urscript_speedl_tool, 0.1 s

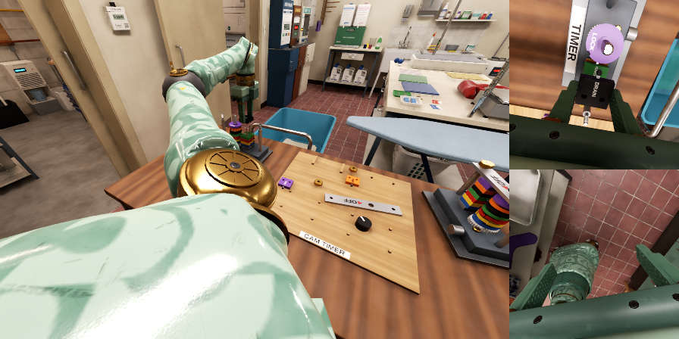R 389 301 -323, 0 100 0, 12 0 -99, 110. L -32 298 699, 0 100 0, 51 0 86, 44. Base. Head 83 38. Camera 476, 0 62 78, 100 0 0

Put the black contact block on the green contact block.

speedl(in_tool([0.000, 0.000, 0.000, 0.00, 0.00, 0.00]), a=5) # right
rq_move(0) # right
speedl(in_tool([0.000, 0.001, 0.023, 0.00, 0.00, 0.00]), a=5) # left
rq_move(168) # left
set_base([0.000, 0.000, 0.00])
set_head([0.00, 0.00])
